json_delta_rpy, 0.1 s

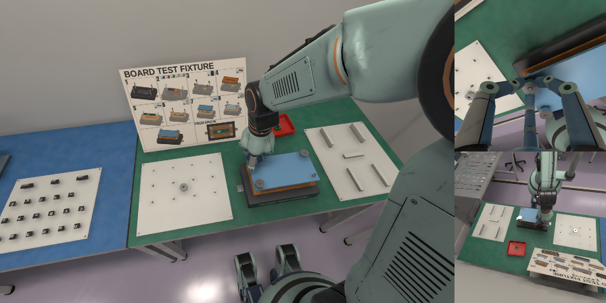R 357 59 113, -1 0 -100, -82 -57 1, 20, tips 0 -18 145, 15 8 146, -17 9 146. Base. Head -10 56. Camera 51 198 643, 55 -10 -83, -17 -98 0

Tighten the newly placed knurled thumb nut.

{"arm": {"position": {"x": 0.4, "y": -0.1, "z": 0.1}, "rotation": {"roll": 0.0, "pitch": 0.0, "yaw": 0.8}, "grip": 0.04, "thumb": {"thumb_x": 0.0, "thumb_y": -6.2, "thumb_z": 3.6}, "index": {"index_x": 9.1, "index_y": 3.9, "index_z": 6.0}, "middle": {"middle_x": -8.5, "middle_y": 5.3, "middle_z": 6.6}}}
